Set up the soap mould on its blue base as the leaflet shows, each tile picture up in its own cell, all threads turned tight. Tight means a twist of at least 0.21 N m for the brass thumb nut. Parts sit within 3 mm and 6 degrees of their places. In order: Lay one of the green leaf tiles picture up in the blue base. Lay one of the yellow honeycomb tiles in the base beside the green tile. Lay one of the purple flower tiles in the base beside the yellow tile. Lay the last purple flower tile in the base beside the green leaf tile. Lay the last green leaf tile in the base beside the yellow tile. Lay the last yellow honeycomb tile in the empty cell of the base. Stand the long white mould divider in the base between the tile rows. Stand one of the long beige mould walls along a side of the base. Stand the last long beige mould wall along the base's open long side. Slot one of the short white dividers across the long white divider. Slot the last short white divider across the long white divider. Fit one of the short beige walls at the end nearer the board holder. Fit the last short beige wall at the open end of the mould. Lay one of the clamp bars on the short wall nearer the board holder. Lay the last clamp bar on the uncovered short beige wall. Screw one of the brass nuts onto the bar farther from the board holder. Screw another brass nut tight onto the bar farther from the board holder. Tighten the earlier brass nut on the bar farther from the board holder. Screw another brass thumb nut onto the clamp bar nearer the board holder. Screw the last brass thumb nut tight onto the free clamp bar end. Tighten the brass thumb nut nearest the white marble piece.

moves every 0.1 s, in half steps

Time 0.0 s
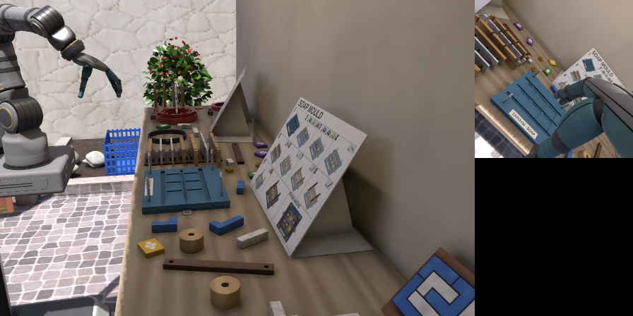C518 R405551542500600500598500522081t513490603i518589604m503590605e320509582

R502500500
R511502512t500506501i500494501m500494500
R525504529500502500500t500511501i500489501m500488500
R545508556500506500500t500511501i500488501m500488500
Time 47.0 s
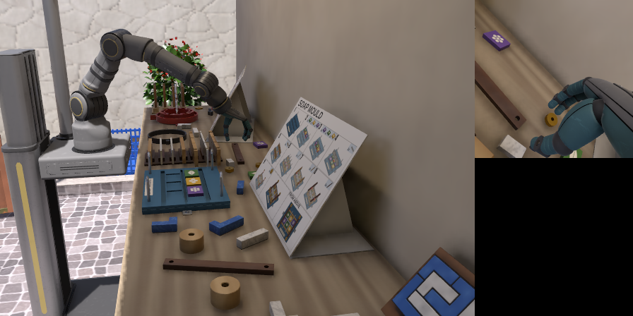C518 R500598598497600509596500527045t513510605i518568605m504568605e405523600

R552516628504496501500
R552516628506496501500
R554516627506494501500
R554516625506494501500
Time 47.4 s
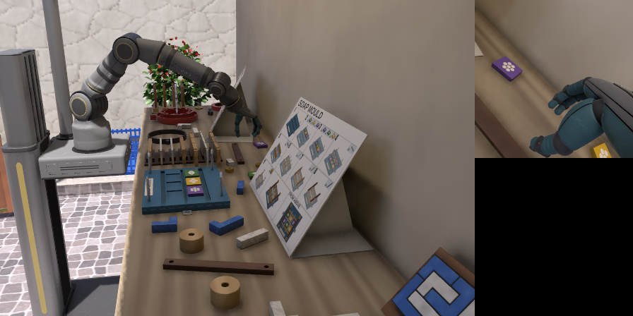C518 R508601620495599512595501530045t513510605i518568605m504568605e412526607

R552518626
R551516624504496501500
R549516622504496501500
R544514607504496501500
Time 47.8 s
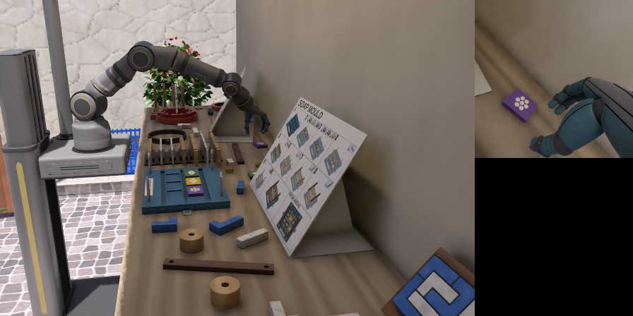C518 R517604642494599515594501533045t513510605i518568605m504568605e421533616

R534510583504498499500
R524506552
R512502526
hold
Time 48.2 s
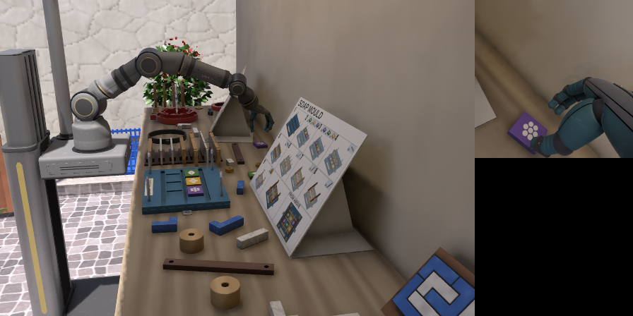C518 R521605651494599516594500533045t513510605i518568605m504568605e425539622

hold
hold
R502516500t500497500i500504500m500504500
R502534502502502500500
R505556503t500497500
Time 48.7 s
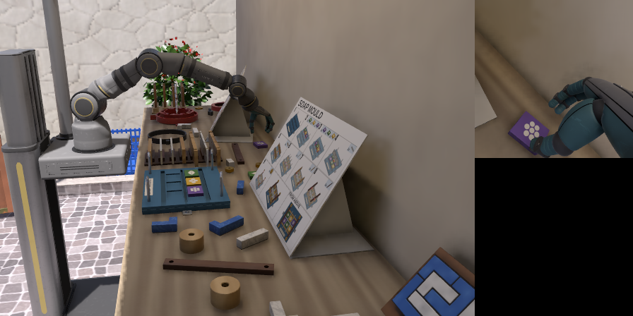C518 R521607652494599516594500533049t513509605i518571605m504571605e426540622

R505566503502504500500
R502562502
R500548500
R500526498
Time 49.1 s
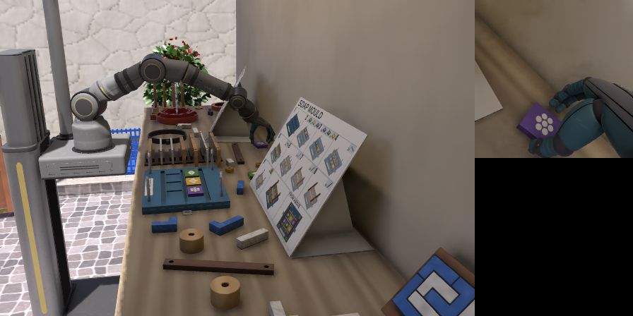C518 R522618652494598517595500531051t513508605i518572605m504572605e428544622

R500512498
hold
hold
hold
Rt500505500i500495500m500495500
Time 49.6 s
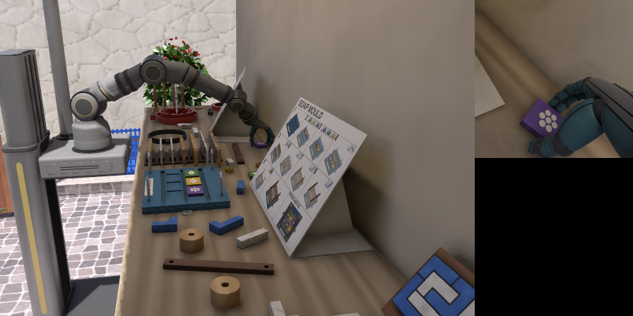C518 R522619652495598517595500531051t513508605i518571605m504572605e428545621

hold
Ri500495500m500495500
Rt500504500i500495500m500495500
Rt500504500i500495500m500495500
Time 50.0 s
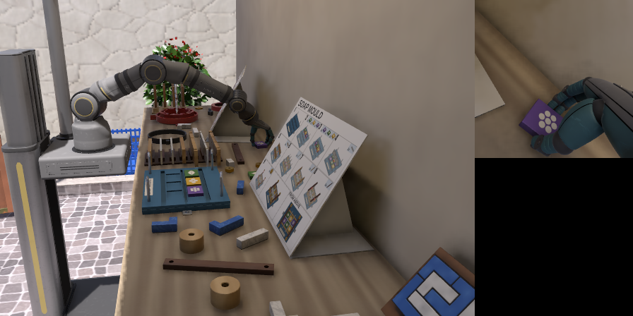C518 R522619652495598517595500531040t513512605i518565605m504565605e428545621

Rt500504500
Rt500507499i500497499m500499499
Rt501515498i499492499m500497499
Rt501521495i499488497m500494498
hold
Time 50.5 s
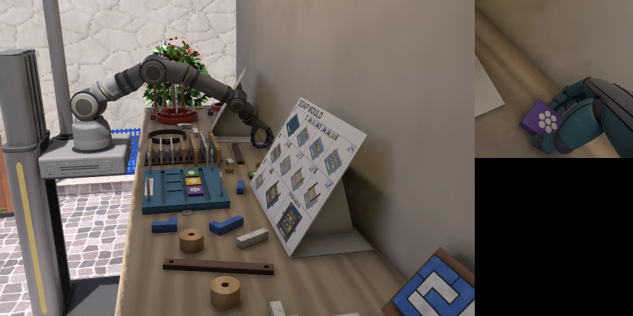C518 R522619652495598517595500531037t513515605i517564605m504565605e428545621

R500486498t502521495i500485497m500491498
R499466496
R493436487
R482410475500502500500t501520495i500486497m500492498
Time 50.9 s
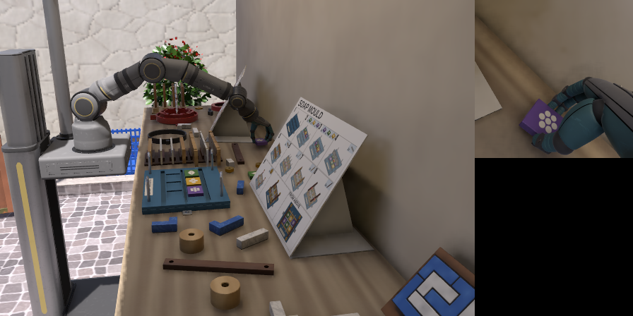C518 R521615652495598517595500531036t513515604i518564605m503564605e427542621

R463402453t501519496i499488498m500493499
R445414428500504500500t501518497
R431442409t501517497i499489498m500494499
R422470396500504500500t501516497
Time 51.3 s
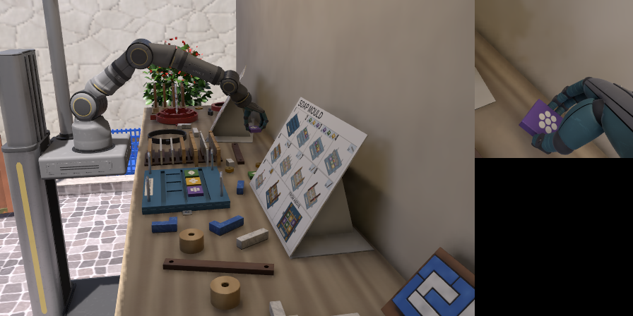C518 R514600641496598517596499530037t513514605i517564605m503564605e418529616

R419490391500504502500t501515497i500491498
R417500389500504502500t501514498i500491499m500495499
R417502389500504502500t501513498
R417502389498504502500
